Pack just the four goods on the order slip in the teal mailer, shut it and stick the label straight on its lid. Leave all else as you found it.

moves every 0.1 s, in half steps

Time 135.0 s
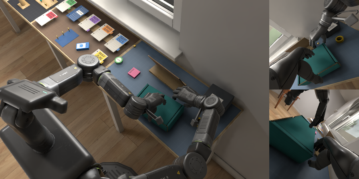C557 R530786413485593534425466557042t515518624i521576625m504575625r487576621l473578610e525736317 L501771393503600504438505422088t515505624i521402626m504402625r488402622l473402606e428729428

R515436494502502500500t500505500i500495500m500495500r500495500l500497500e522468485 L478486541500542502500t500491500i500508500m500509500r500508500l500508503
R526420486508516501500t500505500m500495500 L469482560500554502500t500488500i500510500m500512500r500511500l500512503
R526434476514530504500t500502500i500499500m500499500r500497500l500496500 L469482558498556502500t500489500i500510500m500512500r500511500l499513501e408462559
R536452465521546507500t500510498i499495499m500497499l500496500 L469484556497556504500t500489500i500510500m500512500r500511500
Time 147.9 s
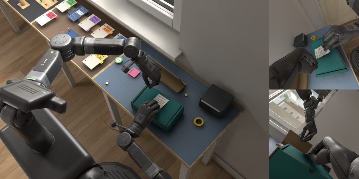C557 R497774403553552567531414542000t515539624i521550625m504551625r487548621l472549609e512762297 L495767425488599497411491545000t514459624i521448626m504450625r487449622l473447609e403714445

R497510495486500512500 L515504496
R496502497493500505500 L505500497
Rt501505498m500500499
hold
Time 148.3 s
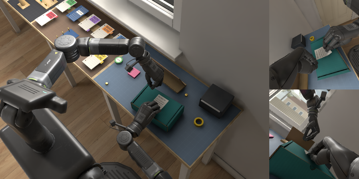C557 R497776402550559563535419547000t515539624i521550625m504551625r487548621l472549609e512762297 L497768425486599496414489549000t515458624i521448626m504450625r487449622l473447609e407714444

R498498498 L498498500500500500500
L500498498
hold
hold
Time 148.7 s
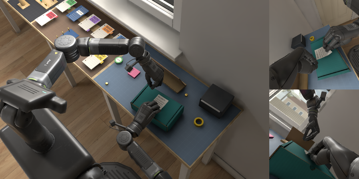C557 R497776402550559563535419547000t515539623i521550625m504552624r487548621l472549609e512762297 L497768425485599496414489549000t515458624i521448626m504450625r487449622l473447609e407714443

hold
hold
hold
hold
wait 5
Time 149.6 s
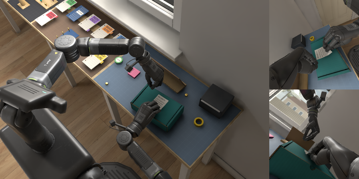C557 R497776402550559563535419547000t515539623i521550625m504552624r487548621l472549609e512762297 L497768425485599496414489549000t515458624i521448626m504450625r487449622l473447609e407714443

Rt502506499m500499501
hold
hold
hold
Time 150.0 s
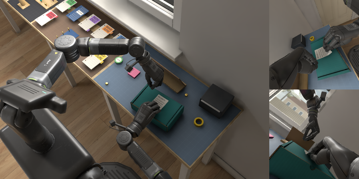C557 R497776402550559563535419547000t515539624i521551625m504551626r487548621l472549609e512762297 L497768425486599496414489549000t515458624i521448626m504450625r487449622l473447609e407714443

hold
hold
hold
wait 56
Rm500498499
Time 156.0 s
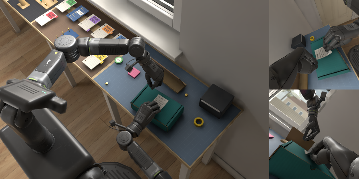C557 R497776402550559563535419547000t515539624i521551625m504551626r487548621l472549609e512762297 L497768425485599496414489549000t515458624i521448626m504450625r487449622l473447609e407714443

hold
hold
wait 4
L501500494
Rt501503499i500498499m500499499 L515514470
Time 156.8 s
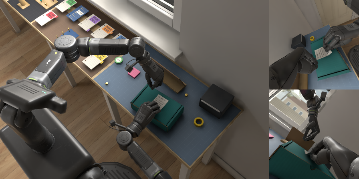C557 R497776402550559563535419547000t515539624i521551625m504551626r487548621l472549609e512762297 L497768424486599496414489549000t515458624i521448626m504450625r487449622l473447609e407714443

R500496500t500499500i500501500m500501500 L529530442
Rr500501500l500501500 L537540427
Rt500498500i500502500m500502500r500502500l500502500 L535542430
R500494500t500497500i500502500m500503500r500503500l500503500 L523540455
